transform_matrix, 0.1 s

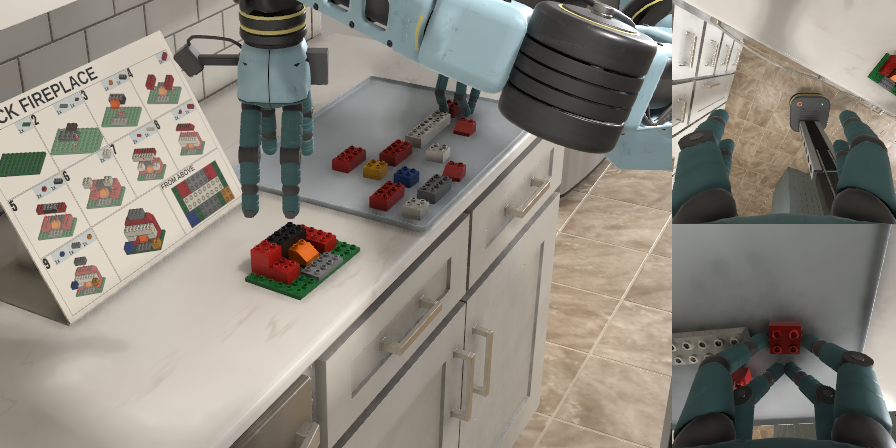R 250 -689 940, 0 0 -100, -49 -87 0, 32, tips 19 -24 131, 19 25 131, -19 7 132, -19 -7 132. L 452 289 1274, 0 0 -100, 0 -100 0, 112, tips 19 66 131, 19 -66 131, -19 -66 131, -19 66 131. Base. Camera 315 1206 1726, 8 -87 -48, -100 -8 -1
right matrix: 0.872 -0.489 0.000 0.250 -0.489 -0.872 -0.002 -0.689 0.001 0.002 -1.000 0.940; gripper: 0.032; thumb: 0.019 -0.024 0.131; index: 0.019 0.025 0.131; middle: -0.019 0.007 0.132; ring: -0.019 -0.007 0.132
left matrix: 1.000 0.002 -0.002 0.452 0.002 -1.000 0.000 0.289 -0.002 0.000 -1.000 1.274; gripper: 0.112; thumb: 0.019 0.066 0.131; index: 0.019 -0.066 0.131; middle: -0.019 -0.066 0.131; ring: -0.019 0.066 0.131
base: 0.000 0.000 0.000

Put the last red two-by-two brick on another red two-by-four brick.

right matrix: 0.872 -0.489 0.000 0.249 -0.489 -0.872 -0.002 -0.690 0.001 0.002 -1.000 0.940; gripper: 0.014; thumb: 0.019 -0.018 0.131; index: 0.019 0.020 0.131; middle: -0.019 0.006 0.131; ring: -0.019 -0.006 0.131
left matrix: 1.000 0.002 -0.003 0.452 0.002 -1.000 -0.001 0.289 -0.003 0.001 -1.000 1.274
